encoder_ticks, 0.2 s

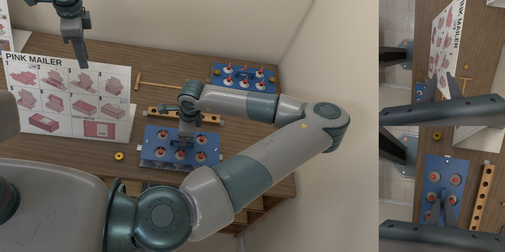R joints 94 59 -111 132 -100 75 -15, 445 -286 95, 0 0 -100, 100 -1 0, 11. L joints 106 23 -89 102 106 -94 5, 557 50 322, 0 0 -100, 97 26 0, 30. Torso joints 783. Base. Camera -47 -239 950, 55 -6 -84, 6 -99 12
3119,2714,786,3546,906,2906,1874,11,3250,2308,1039,3208,3251,978,2102,30,783,0,0,2048

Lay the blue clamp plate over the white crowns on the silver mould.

3109,2714,783,3542,895,2900,1874,1,3250,2308,1039,3208,3251,978,2102,30,783,0,0,2048
